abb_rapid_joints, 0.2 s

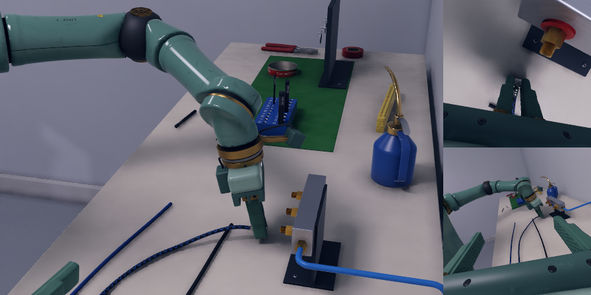R joints 27 38 20 117 -90 100 -66, 433 -249 238, 20 98 -7, 97 -21 -11, 110. L joints 100 32 -98 85 -127 88 37, 614 170 22, 23 -1 -97, 12 -99 3, 12. Torso joints 249. Camera 701 -674 568, -16 89 -43, 99 17 -1
T_ROB_R: MoveAbsJ [26.7,38.2,20.0,116.6,-89.8,100.0,-65.5], vmax, fine, tool0;
T_ROB_R: g_MoveTo 110.0;
T_ROB_L: MoveAbsJ [100.4,31.9,-97.6,85.0,-126.7,87.6,36.8], vmax, fine, tool0;
T_ROB_L: g_MoveTo 12.0;
Set_torso [249.3];

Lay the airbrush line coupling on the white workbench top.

T_ROB_L: MoveAbsJ [101.0,30.6,-98.9,84.3,-127.6,89.0,36.7], vmax, fine, tool0;
T_ROB_L: g_MoveTo 0.0;
